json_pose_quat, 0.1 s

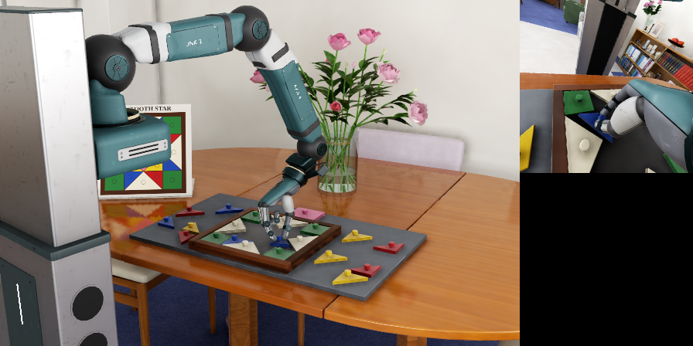R 452 -91 752, -16 -27 -95, -85 53 -1, 3, tips 16 33 124, 16 59 125, 7 44 66. Base. Camera -628 -1034 1338, 70 65 -29, 68 -73 -1
{"arm": {"position": [0.452, -0.091, 0.752], "rotation": [0.138, 0.478, -0.863, 0.082], "gripper": 0.003, "thumb": [0.016, 0.033, 0.124], "index": [0.016, 0.059, 0.125], "middle": [0.007, 0.044, 0.066]}, "base": [0.000, 0.000, 0.000]}

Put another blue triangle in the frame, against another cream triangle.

{"arm": {"position": [0.451, -0.093, 0.748], "rotation": [0.139, 0.476, -0.865, 0.082], "gripper": 0.000, "thumb": [0.016, 0.037, 0.123], "index": [0.016, 0.054, 0.124], "middle": [0.007, 0.043, 0.067]}}
